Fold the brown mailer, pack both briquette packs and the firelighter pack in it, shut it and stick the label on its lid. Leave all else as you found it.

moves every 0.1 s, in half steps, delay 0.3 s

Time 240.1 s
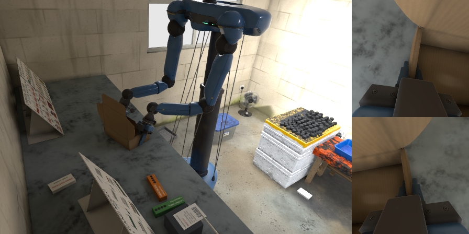C532 R417721564465585460424500565013e500664635 L463723526468587462424500565013e560663554

hold
R499536494
hold
hold
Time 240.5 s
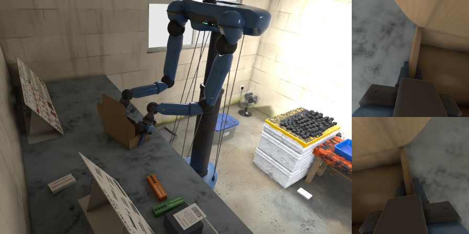C532 R417722565466586461424500565023e500664635 L463723526468587462424500565013e560663554

R499534494495500504517 L496514495494500506523
hold
hold
hold
hold
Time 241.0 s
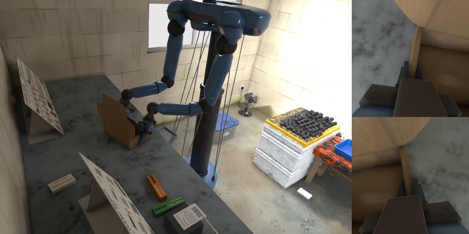C532 R417722565467586461424500565019e499664634 L463723526468587462424500565013e560664554

hold
R498528496 L498512496
R498508496 L498502496
R498482496495500504500 L498480496
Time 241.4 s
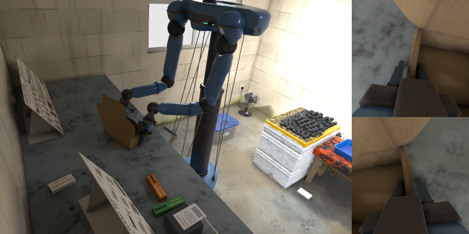C532 R417722565467586461424500565036e499664634 L463722526467586462424500565036e561664554

R496448495 L497448498
R499418497 L498420499
R502408501 L502410501
R502422501 L502422501
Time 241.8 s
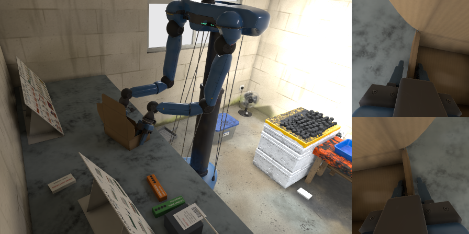C532 R417719564468586460424501565036e500664635 L462719525467586461424501565036e562664554

R498460499 L500460500
hold
L497504498
hold
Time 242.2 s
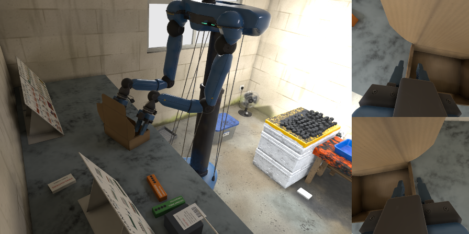C532 R418702564466585459424500565036e501664635 L463701526466585460424500565036e562664554

hold
hold
R503500502 L503498502
R505498503 L505498503
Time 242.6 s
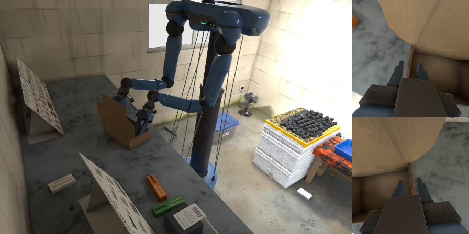C532 R417702564466585460424500565036e500664635 L462702525466585460424500565036e561664554

L503498502
R503500499
hold
hold
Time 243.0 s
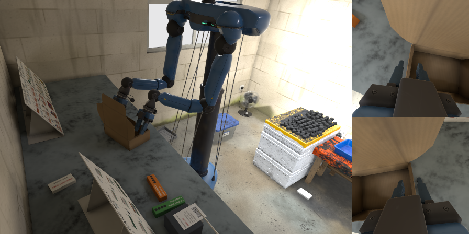C532 R418701564466585459424500565036e501664635 L463701526466585460424500565036e562664554

R504496505 L505500496503496499500
R528474523 L520498477517484492500
R556450542 L535498458533472483500
R570444554 L549506456539470478500
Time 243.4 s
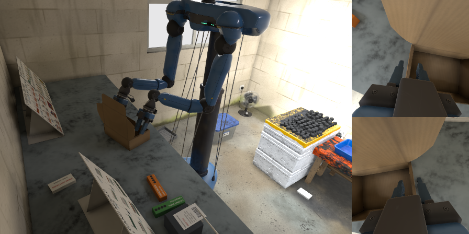C532 R418701564466585459424500565036e501664635 L463701526466585460424500565036e562664554

R570452554 L560516460541472474500
R546472533 L570518467544474474500
R515492510 L568516473541476474500
L542510484525486483500
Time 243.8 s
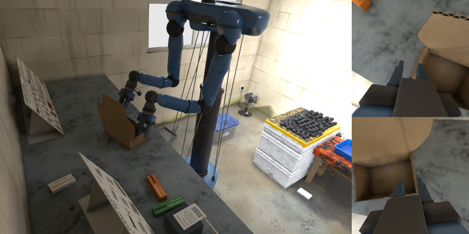C532 R430691574466585459424500565036e510664642 L472702518484596477413497549036e557663551

hold
hold
hold
hold
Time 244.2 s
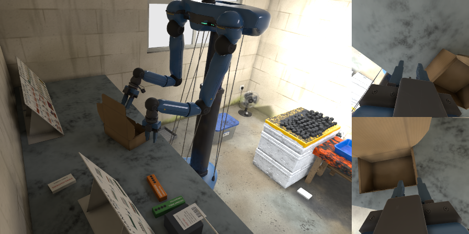C532 R434689576466585459424500565036e515664646 L483705513500600500407500536036e554662546

hold
B499501504
B498505515
B497511529
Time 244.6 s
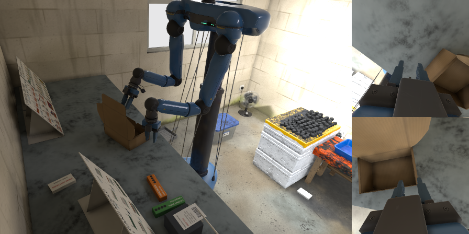C532 R434689576466585459424500565036e515664646 L483705513501600500407501536036e554662546

B496516543
L506500495 B494520555
B493523564
B493524568
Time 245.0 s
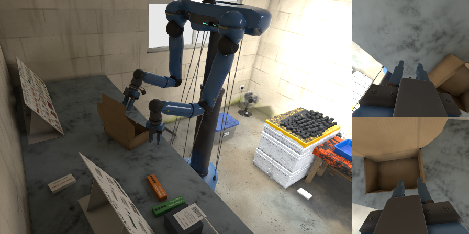C532 R438689567469585457420501560036e515664642 L491705507501600500405501530036e559662544

R501498501 B492524568
B492522565
B494520558
B495516547
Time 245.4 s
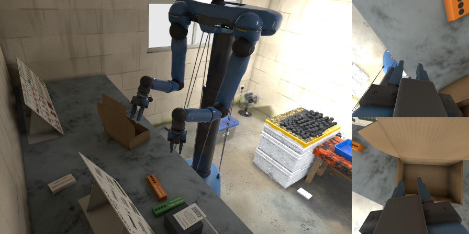C532 R459689538478585452410500543036e518664628 L523705489501600500401501510036e579662540

B497512533
B498506518
B501503509
B505503514
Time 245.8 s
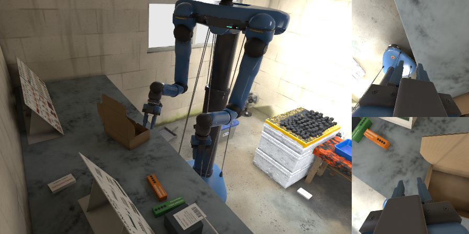C532 R479689519486585449404500528036e523664616 L550705481500600500400500494036e599662540

B510506527
B515509541
B519512552
B522515561
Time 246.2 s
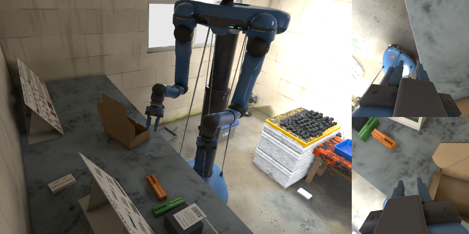C532 R483689513488585448403501523036e524664612 L556704479501600500401501489036e604662540

B523517568
B524517571
B524516571
B523516568
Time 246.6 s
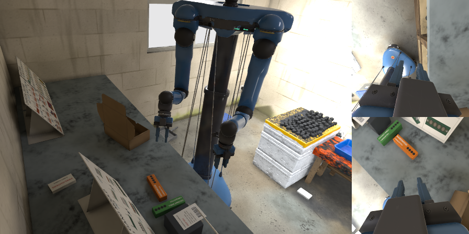C532 R501689487497585447400500506036e524664594 L579705466501600500404501473036e614662536

B521514561
B518512552
B514509541
B509506527
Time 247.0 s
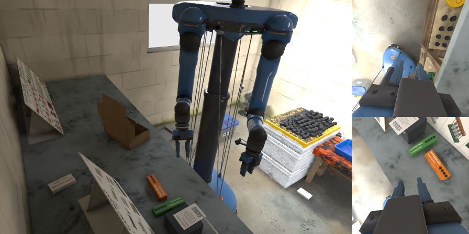C532 R529689461509585448401500485036e529664570 L609705457500600500412501453036e629662532

B504503512
hold
hold
hold
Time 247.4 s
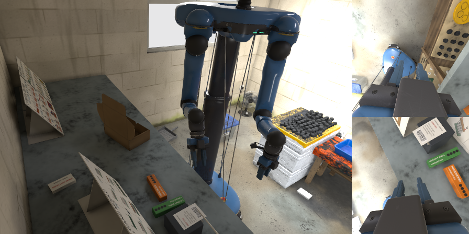C532 R546689450514585449403500474036e534664556 L626705454500600501418500443036e638662532

hold
hold
hold
hold
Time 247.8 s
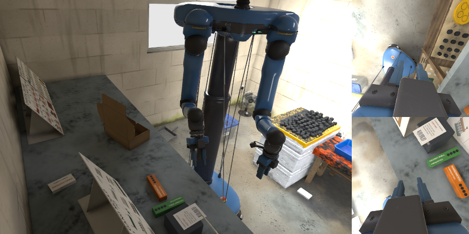C532 R545689451514585449403500474036e534664556 L625704455501600500418501443036e638662532

hold
R452516493506494504529
R404532482512490510500
R388536478516488510500
